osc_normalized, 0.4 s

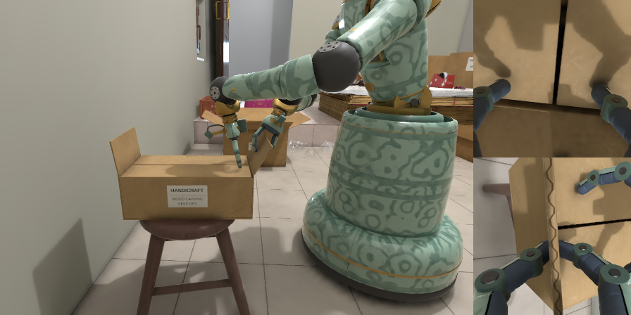R 424 181 422, 47 40 -79, 85 5 53, 0, tips 0 -3 95, 0 5 96. L 473 197 399, -23 7 -97, 7 -99 -8, 50, tips 0 30 96, 0 -31 97. Camera 460 829 613, 3 -95 -31, -100 -4 2

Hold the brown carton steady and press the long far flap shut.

[0.000, 0.000, 0.000, 0.000, 0.000, 0.000, 1.00, 0.000, 0.000, 0.000, 0.000, 0.000, 0.000, 0.020, -0.013, 0.049, -0.008, -0.040, 0.012, -0.23, 0.000, 0.012, 0.004, 0.000, 0.000, 0.000]
